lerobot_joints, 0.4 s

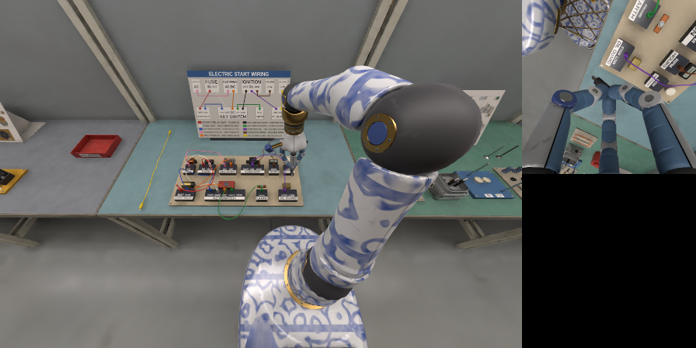R joints 19 12 31 110 -9 70 20, 409 37 259, -16 -8 -98, 98 -8 -16, 0, tips 0 -9 146, 6 3 145, -7 4 145. Torso joints 576. Base. Head 0 55. Camera 12 151 770, 57 0 -82, 0 -100 0
{"j1.pos": 19.5, "j2.pos": 12.0, "j3.pos": 31.5, "j4.pos": 110.5, "j5.pos": -9.5, "j6.pos": 69.6, "j7.pos": 20.0, "grip.pos": 0, "thumb_x.pos": 0.0, "thumb_y.pos": -9.0, "thumb_z.pos": 145.9, "index_x.pos": 6.0, "index_y.pos": 3.4, "index_z.pos": 144.9, "middle_x.pos": -7.3, "middle_y.pos": 4.3, "middle_z.pos": 144.5, "t1.pos": 576.3, "forward.pos": 0.0, "left.pos": 0.0, "turn_left.pos": 0.0, "pan.pos": 0.0, "tilt.pos": 55.0}

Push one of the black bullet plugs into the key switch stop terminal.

{"j1.pos": 5.2, "j2.pos": 6.1, "j3.pos": 37.4, "j4.pos": 118.5, "j5.pos": -16.3, "j6.pos": 51.8, "j7.pos": 48.3, "grip.pos": 0, "thumb_x.pos": 0.0, "thumb_y.pos": -8.0, "thumb_z.pos": 145.5, "index_x.pos": -7.1, "index_y.pos": -0.6, "index_z.pos": 136.4, "middle_x.pos": 4.6, "middle_y.pos": 2.9, "middle_z.pos": 138.6, "t1.pos": 576.3, "forward.pos": 0.0, "left.pos": -0.1, "turn_left.pos": 0.0, "pan.pos": 0.0, "tilt.pos": 55.0}
